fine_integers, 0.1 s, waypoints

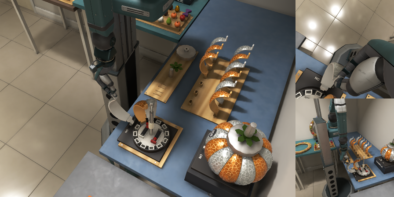R 59 -341 196, 57 -23 -79, -77 19 -61, 0, tips 15 39 124, 16 55 125, 7 44 63. Base. Camera 419 -863 978, -23 56 -79, 92 38 0
5865,-34054,19623,-16233,21443,-7882,0,1516,3859,12382,1628,5471,12521,659,4412,6303,0,0,0

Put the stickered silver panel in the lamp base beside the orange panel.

7693,-34397,19149,-16251,21485,-7781,0,1609,4694,12073,1818,4520,12204,652,4408,6283,0,0,0
